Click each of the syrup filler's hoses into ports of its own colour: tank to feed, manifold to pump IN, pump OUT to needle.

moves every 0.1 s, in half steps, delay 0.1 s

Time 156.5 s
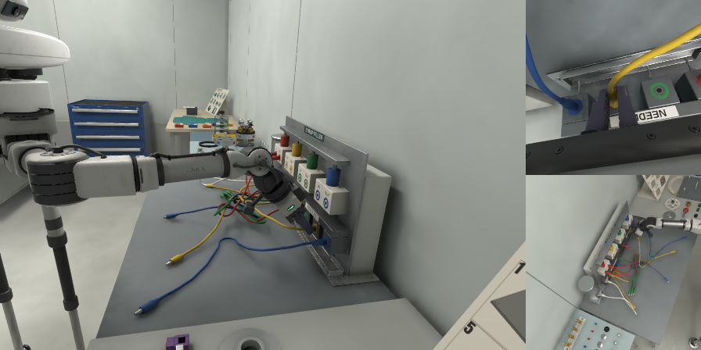C519 R533596417563576515477500597013e413553375

R501504502499500506500
R498504501499500508500
R496504501
hold
hold
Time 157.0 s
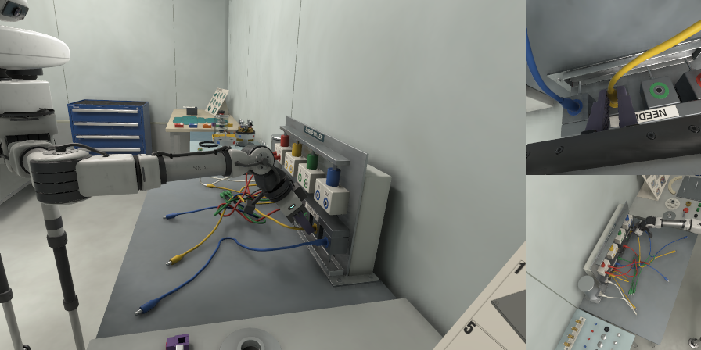C519 R533596417561578515478499597013e413552375

R500500500500500500500
hold
hold
hold
hold
R500500500500500500512
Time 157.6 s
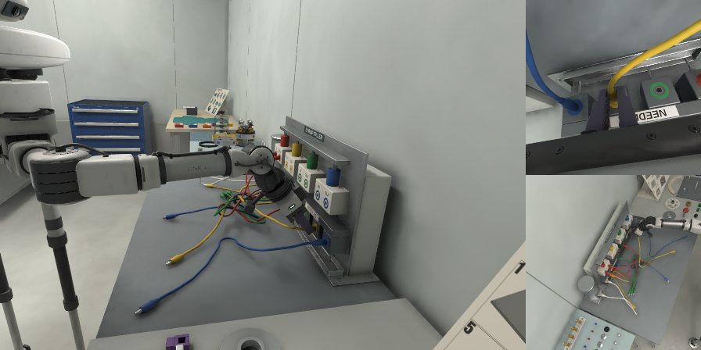C519 R533596417562577515478499598013e413552375

hold
hold
hold
hold
hold
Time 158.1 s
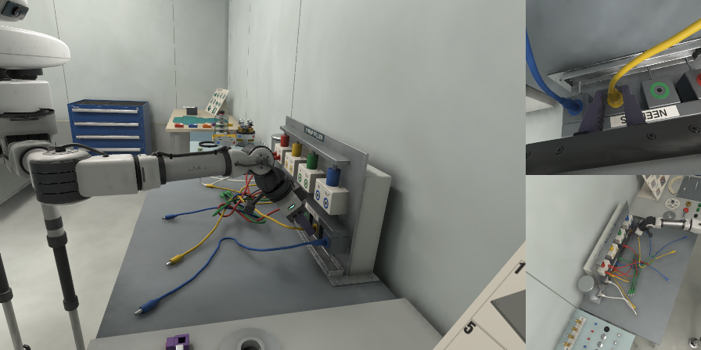C519 R533596417562577514478499598025e413552375

R497498500
R490498497500498503500
R484490495
R478480494
R467466493
R456454491498500501500
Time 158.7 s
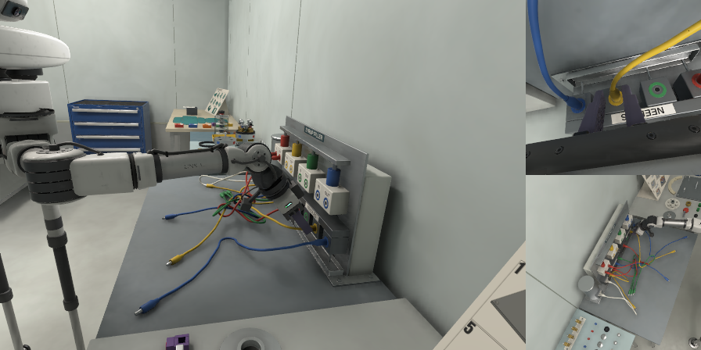C519 R530594416561578515477499597025e411551373

R446442489e459460473
R439434489501498502500e453458471
R434434500500494503500e452462474
R434440515500486503500e459470479
R438452540499476506503
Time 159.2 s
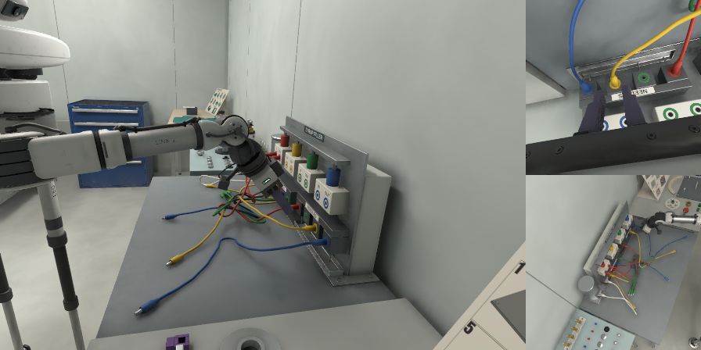C519 R516579414560579515476500597025e400542366

R441462561499466508500
R446474587497456510504
R450484609497448510500e526500518
R452490622496442511500e543500530
R453492626494440509500e552502538
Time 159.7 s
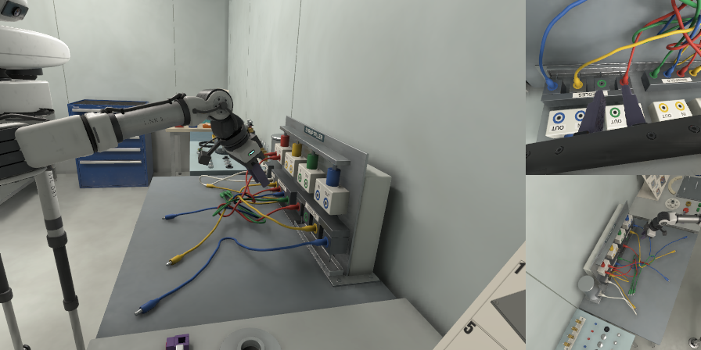C519 R501570432548582531446499584025e399540366

R453494626493440508500e557502545
R455496625492440509500e561502554
R454494624490440507500e563496563
R454496624492440506500e565498571
R456504620491442504500e564502577
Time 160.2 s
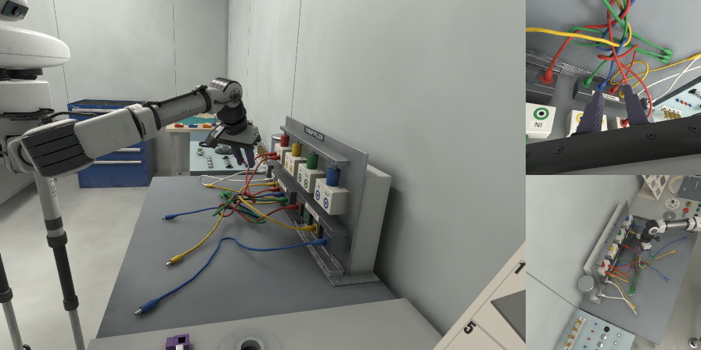C519 R489568464521588544411499545029e414540379

R458514616492446503500e559502581
R461530608491448502500
R464544598493452500500
R467564588493458500500
R470580579494462499500e534534557
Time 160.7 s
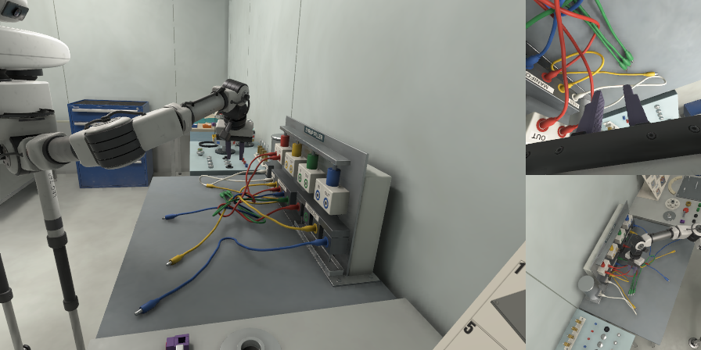C519 R479574494498591541400498498029e428542399

R475588567494468499500e526536548
R482586552496474498500e522536541
R485576539497482500500e516532533
R489562529497486500500
R493542518499492498500
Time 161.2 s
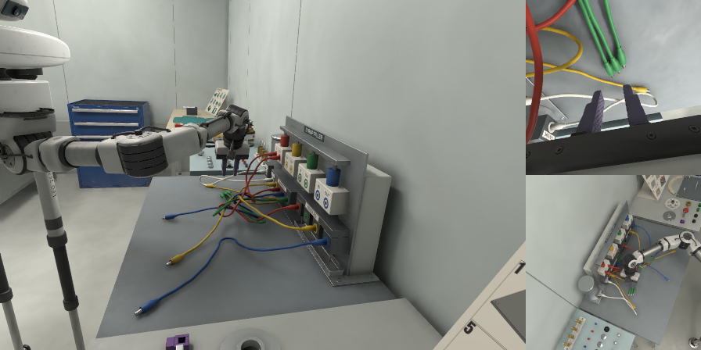C519 R472595510488593535404498472029e435551411

R497526510500496500500
R500514503
hold
hold
hold
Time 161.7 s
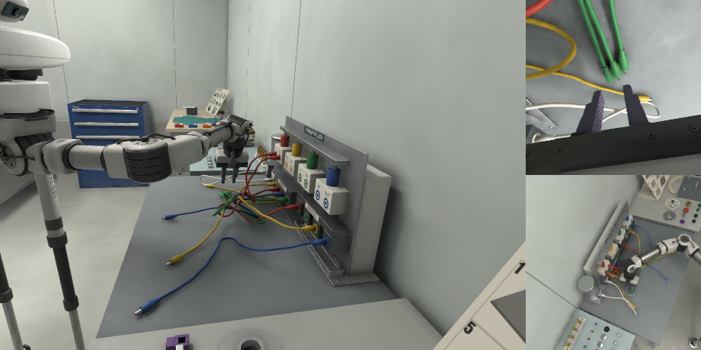C519 R471602512487593533405498468029e436554414

R498508497500496500488
R495518494500492497500
R491532489500488497500
R489540486500486497500e496516485
R491540489500490500500
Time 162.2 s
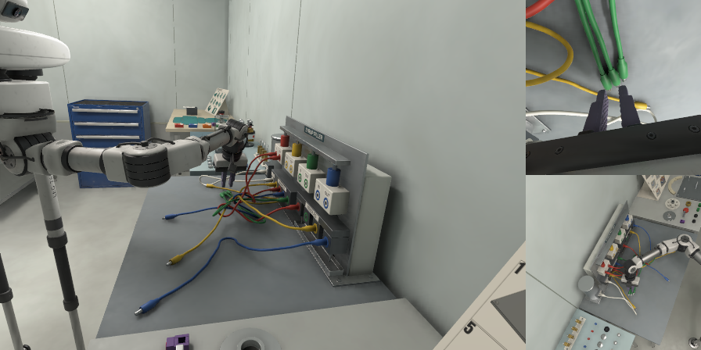C519 R470606511486593533408500462017e436557412

R495534494500494500500
R499526498
R499520498
hold
R500520497500500500483
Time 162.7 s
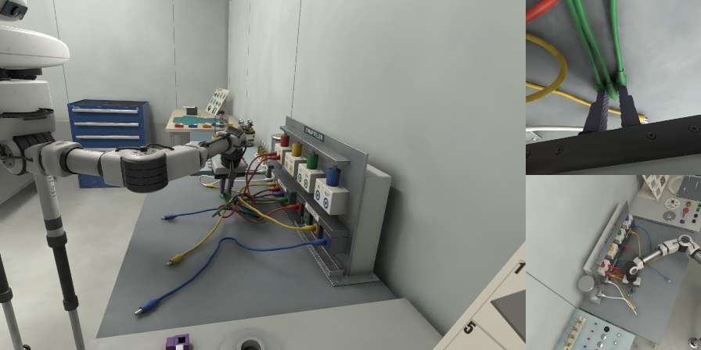C519 R469611510485593533409500458017e436560411

hold
hold
hold
hold
R500520500497500500500
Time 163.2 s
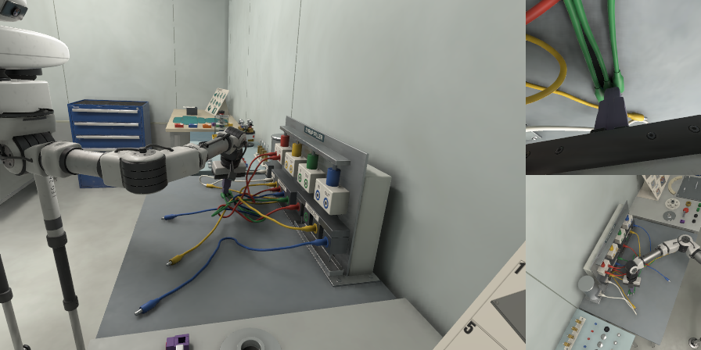C519 R469611510485593534409501458000e435560410

hold
hold
R503502500500500500500
hold
hold
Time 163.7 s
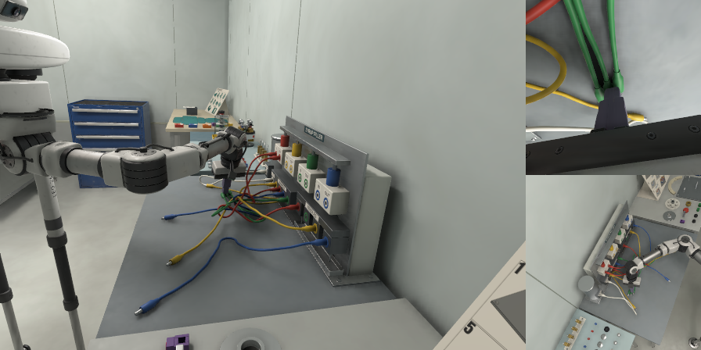C519 R469611510485593533409500458000e436560411

hold
hold
R500500500
hold
hold
hold
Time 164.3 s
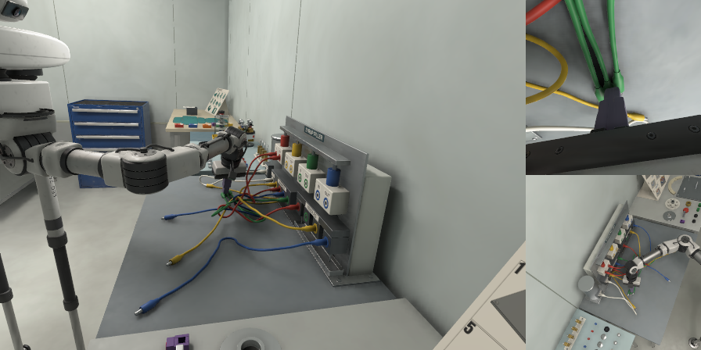C519 R469611510485593533409500458000e436560411

R500500500500500500529
hold
hold
hold
hold
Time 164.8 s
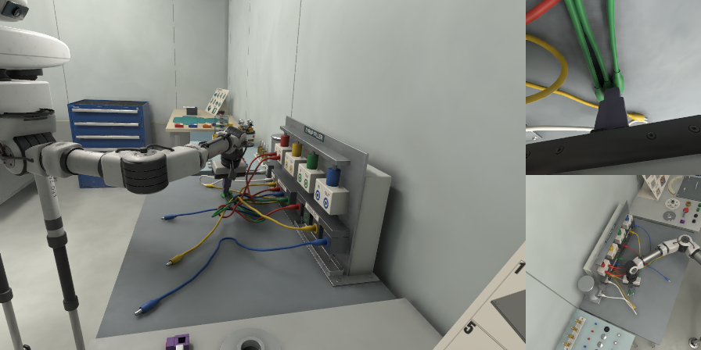C519 R469610510485593533409500458000e436560411

hold
hold
hold
R500502500
R498506501
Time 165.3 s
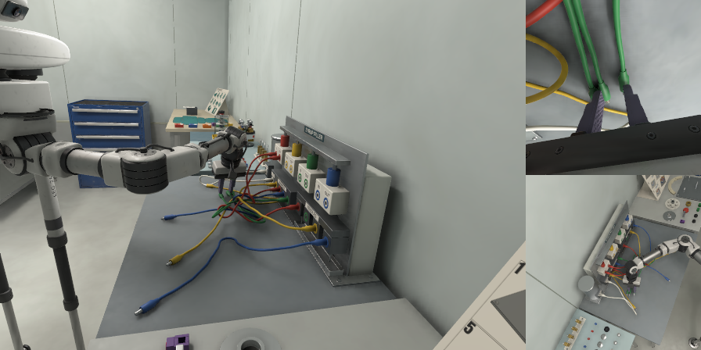C519 R469610510485593533409500458029e435560411

R498500501
R498486501
R500472503
R500470500
R500480500
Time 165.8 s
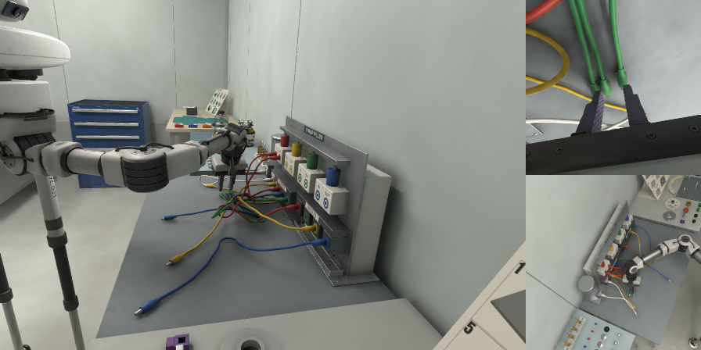C519 R469607510485593533409500458029e436559411

R500492500
hold
hold
R500498503493504508500
R498496504488506517500
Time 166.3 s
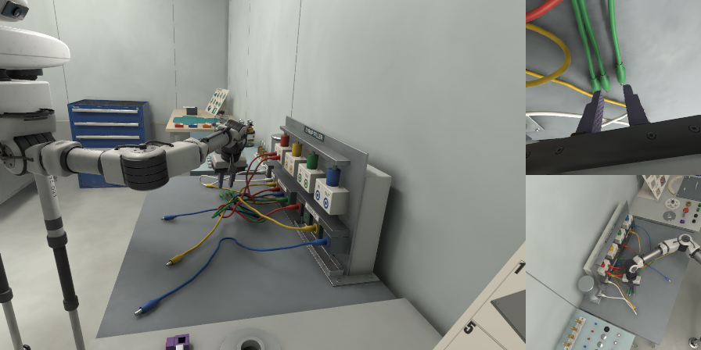C519 R469605510485593533409500458029e436558411

R498494504485508524500
R498494504487510525500e511488544
R498494504488512527500
R499492506488512527500
R498494504489510529500
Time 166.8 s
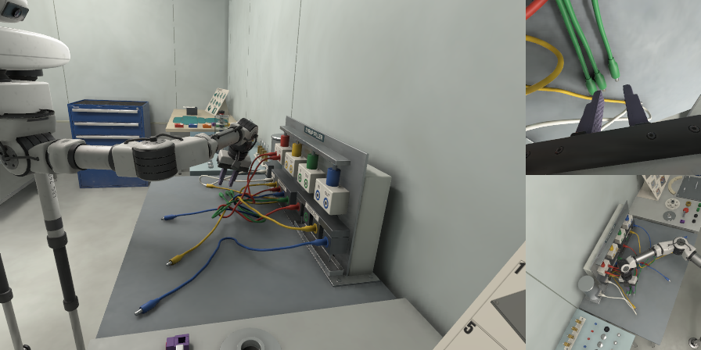C519 R468604511467591524409475468029e438556421

R498494507489510529500
R498496504491510527500
R498498504494510525500
R500508500497506515500
R500518497
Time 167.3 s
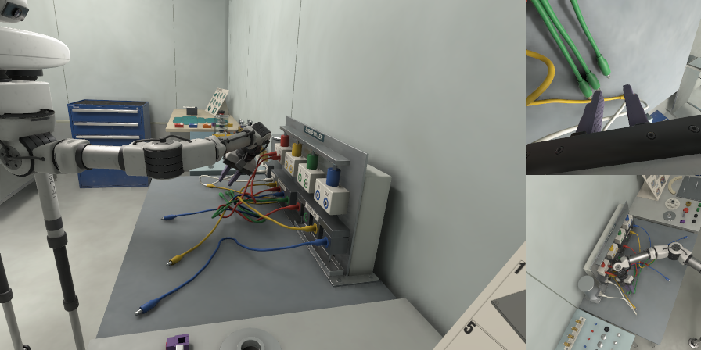C519 R468603512448583521415452478029e440558431

R500520497
R502516499
R502510499e499500498
R502506499e501498502
R503504500e501500502
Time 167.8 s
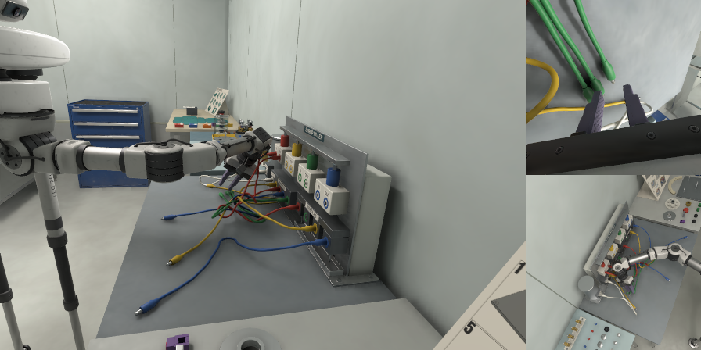C519 R468607511447583521415451479029e440560431

R504504502e501504504
R507504502504500495500e501500494
R507506502506498485500e499492483
R507510500509494476500
R504512499511494469500
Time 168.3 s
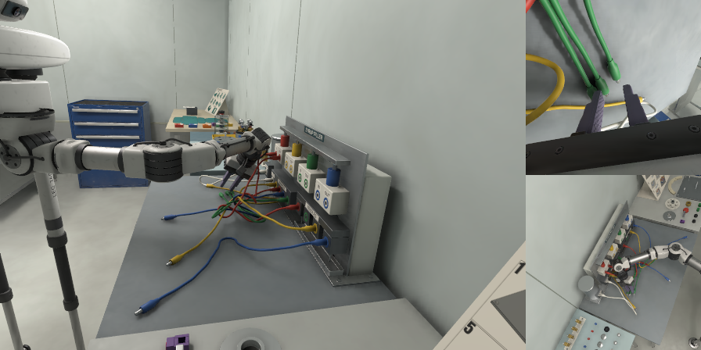C519 R469608512453585522412458476029e440560430

R503514498512494463500
R502518496512492460500
R501522494514492459500
R501526494513492465500e485502444
R499524496509496478500
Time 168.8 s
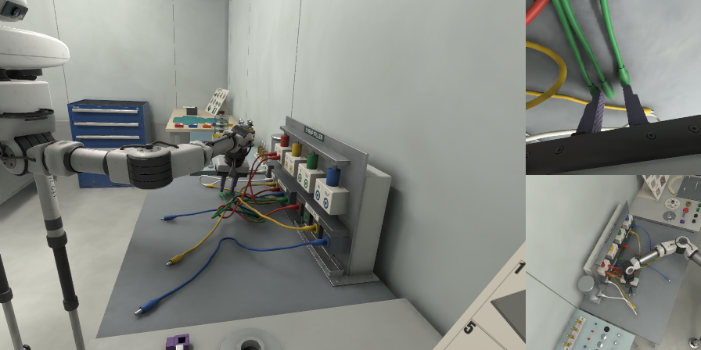C519 R470610511483593532406493468028e437559415

R502522499501498492472
R507520500
R511520501
hold
hold
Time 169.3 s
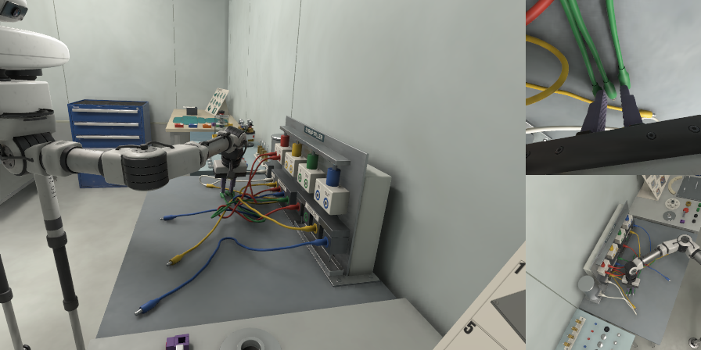C519 R471611511488593534406500466013e436559412

hold
hold
hold
hold
R502512503498500501529
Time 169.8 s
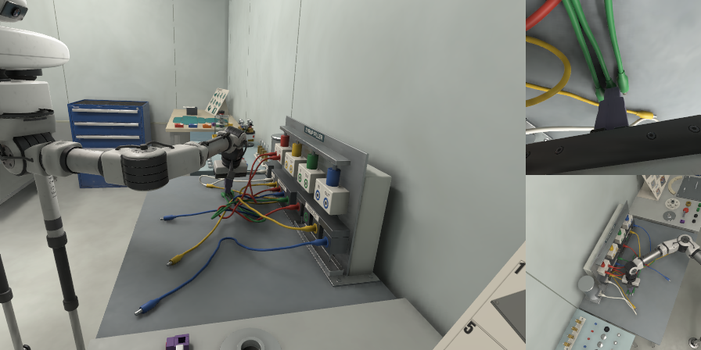C519 R471611511488593534406501466000e436559411

R502502503
R505486506
R505470506500498500500
R503466508
R504474505
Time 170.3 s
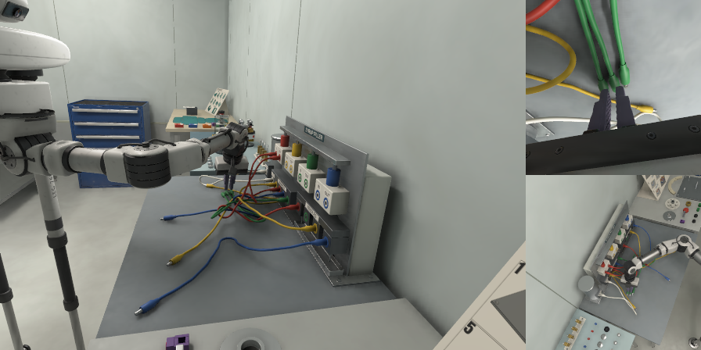C519 R472607512488594533406500465016e436557413

hold
R501496502
hold
hold
R504500502503500488500e496490488
R509500506506500475500
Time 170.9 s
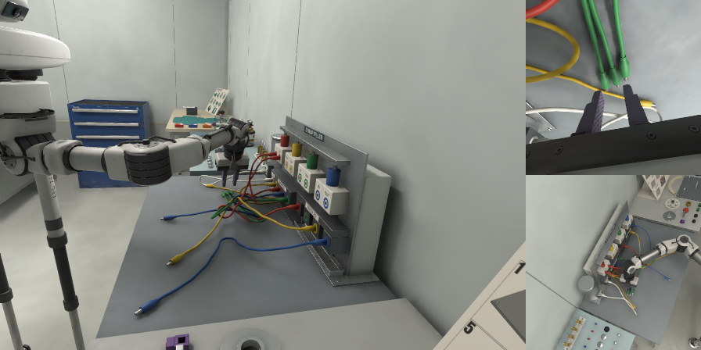C519 R472604513488594533406501465029e436556414

R513498507509502466500
R513498507510502464500
R513498507512502463500
R512498509512502463500e488492471
R512498509513502465500e487492470
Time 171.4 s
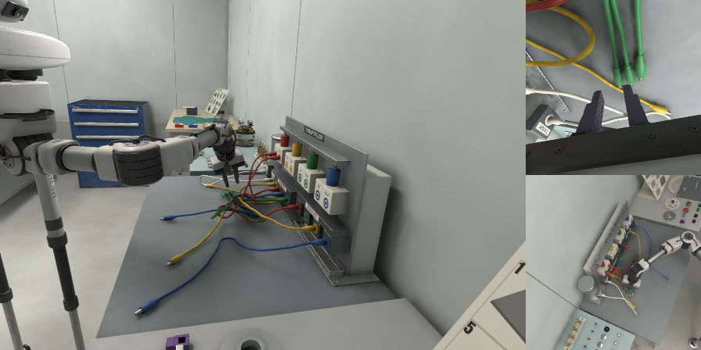C519 R475604515517589541411532468029e434554407

R510500507511500469500
R508510501507500482500
R504518499502500493500
R502520499
R500516497
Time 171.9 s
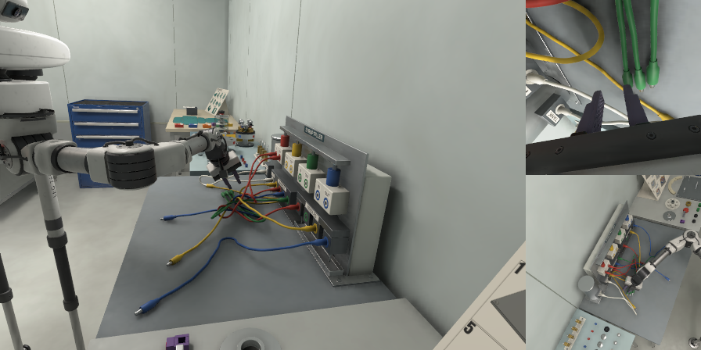C519 R477605516533582547418550471029e432555402

R500510497
R499506498
R497504500
R494504499501500502500
R493504498499500508500
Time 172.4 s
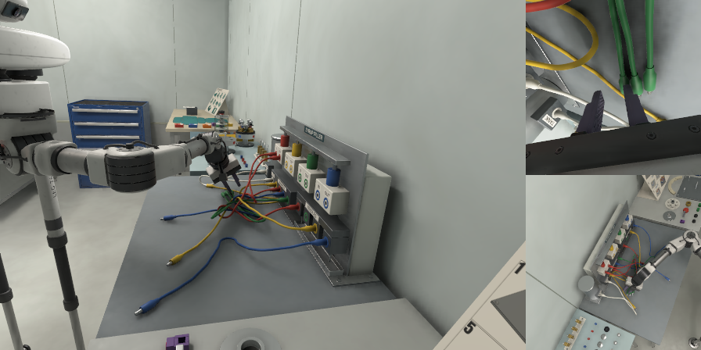C519 R477608515533582547418550471029e432556401

R493506498497502515500
R496508498494504525500
R496510498490506533500
R499512498489506539500e516498541
R499512498489506541500e517502545
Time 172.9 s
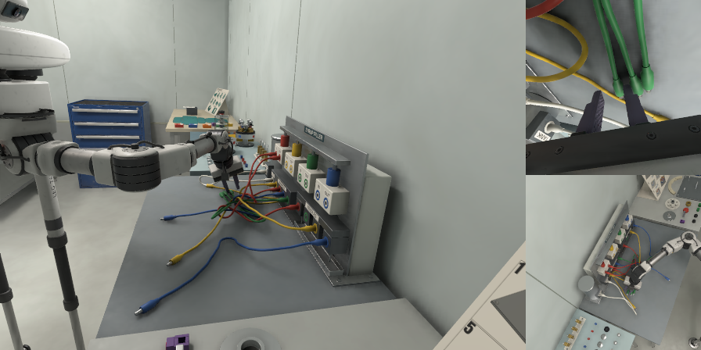C519 R475610515517589542409530472029e433557405

R502514499490506543500e516512543
R500514500492506539500
R500512500494504525500
R499508498497502510471
R496500498
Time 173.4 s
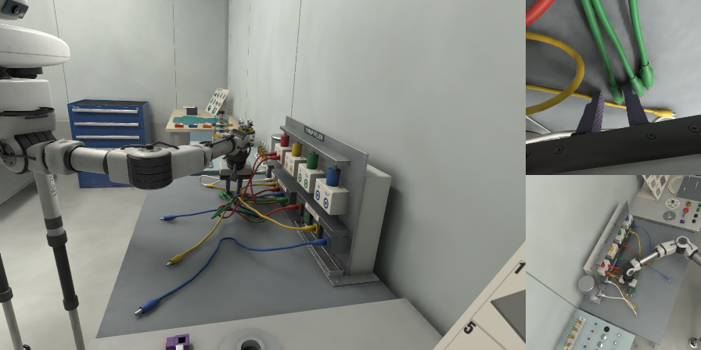C519 R476613515491593535403500475029e437559415

R493500498499500498500
R496500498
hold
R499500498
hold
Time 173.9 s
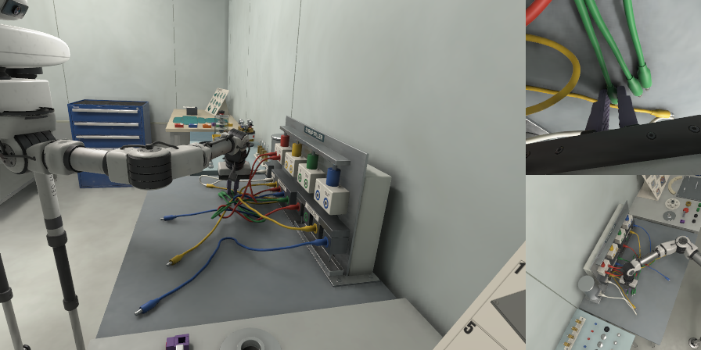C519 R475613514491594534403500475013e437559415

hold
hold
R500494500
R500486500
R502472499500502500500
R502460493500504500500
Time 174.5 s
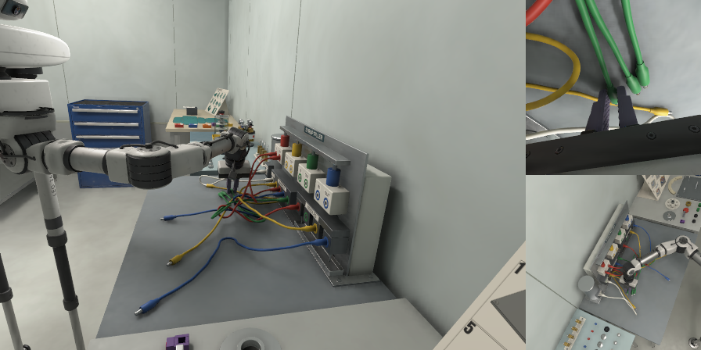C519 R474611514491594534403500475013e437559414

R505440484500508500500
R507424477503512500500e491462479
R512410466503520500500e487446473
R516400452503526500500
R519396440503532500500
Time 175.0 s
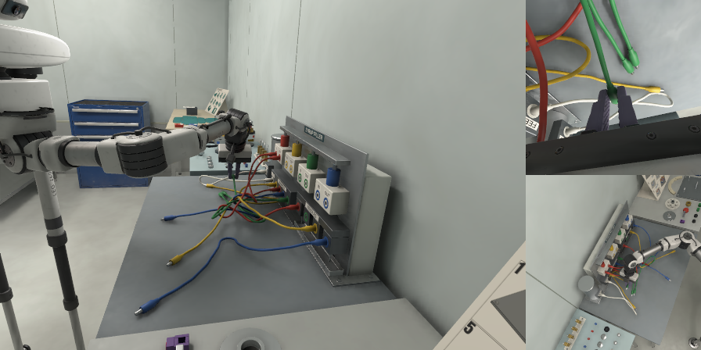C519 R477593508495593536401500486013e435550410

R522400433503536500500e471450452
R527414424502542499500e465448448
R530430417502546499500e460456445
R534450406503550500500e457468440
R537470396504554499500e453478435
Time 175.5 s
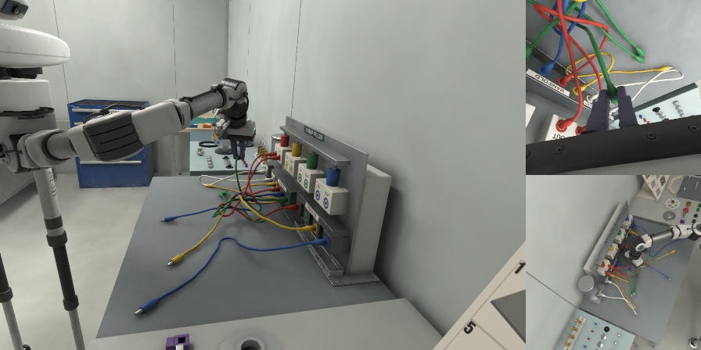C519 R484571488509592538403500523013e427538397

R539486390503558498500e450484435
R539498387503562498500e447486437
R541504383502562496500e447484445
R541504383502562496500e448482452
R541506383502562496500e455486461
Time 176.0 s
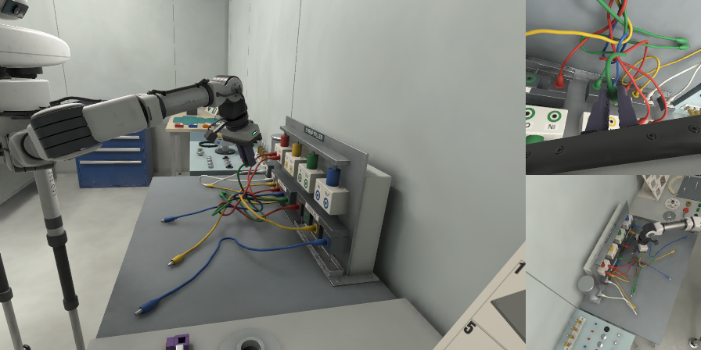C519 R494568459530590531428500569013e414533381

R540508388500560497500e463486471
R542514400499554496500e473490481
R541522416499546496500e484496489
R544534439499536496500e500508497
R546542458499526498500e512510506
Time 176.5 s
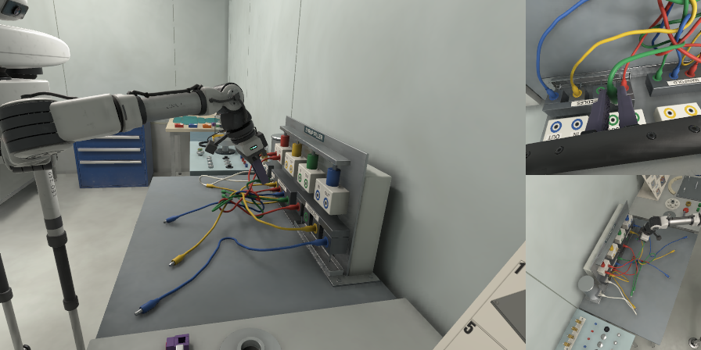C519 R505572434544588515468500595013e406531374

R546552478499514498500e524520512
R545556493e529530515
R542558506499500498500e531532517
R539556508e529530518
R533548507e526526518
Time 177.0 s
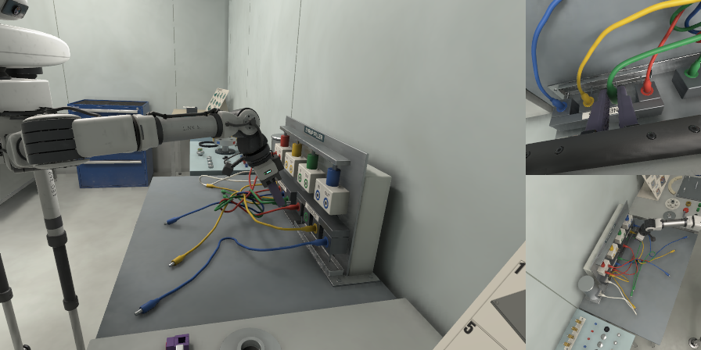C519 R516586431546588510478500597013e411537377

R528540507e522524516
R519530505e517518512
R514522505e512512509
R511514501e506508505
R508510501e506508505
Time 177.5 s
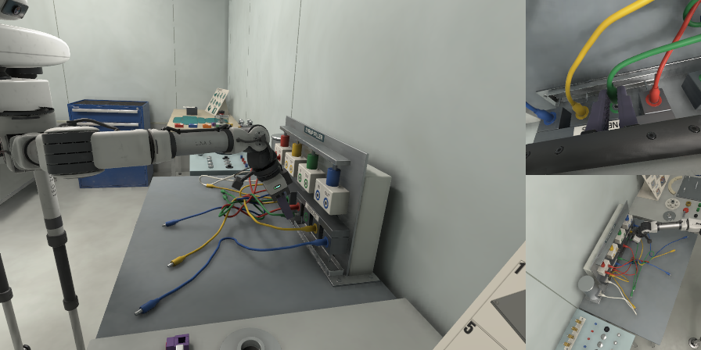C519 R522595432546588510477500597013e416542381

Re501504502
hold
R500500500500500500500
hold
hold
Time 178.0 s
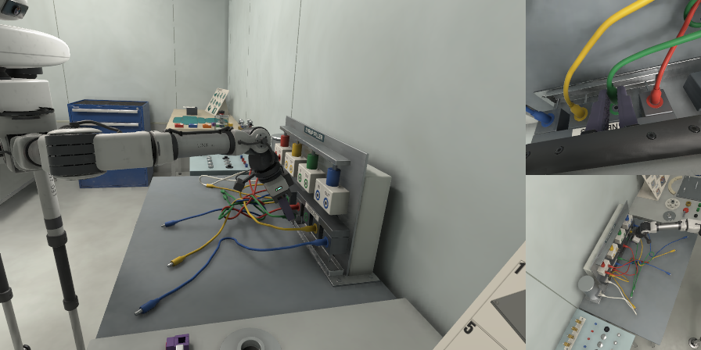C519 R522596433546588510477500597013e417543381

R503498498500500503500
R506496495499500506500
R508496494499500506500
R510500497
R510500500
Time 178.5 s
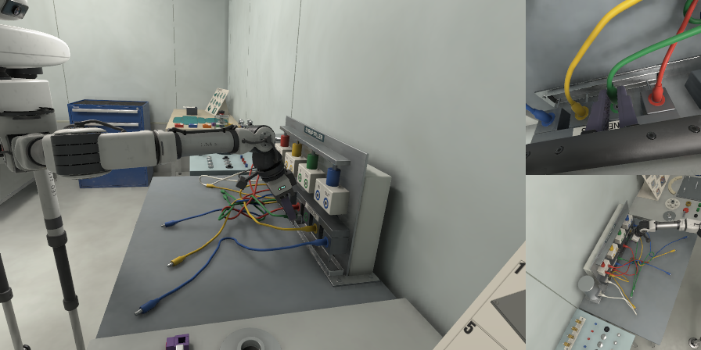C519 R523595432543590510478500597013e418543383

R511500501
R511502501
R511502501
R511504501
R511502501
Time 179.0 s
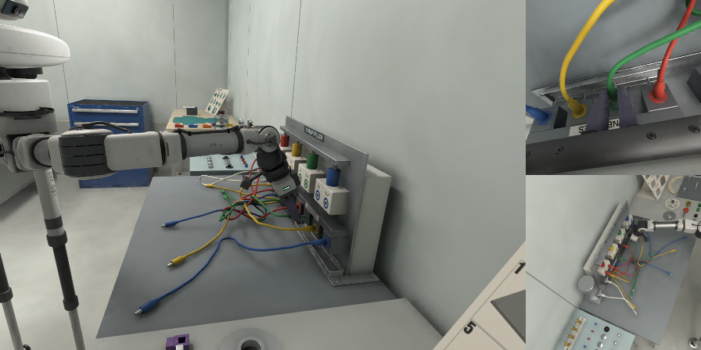C519 R526595432543590510478500597013e420544385

R511502501499498498500
R511500501
R512498503499500496500
R515498503501500494500
R518496504
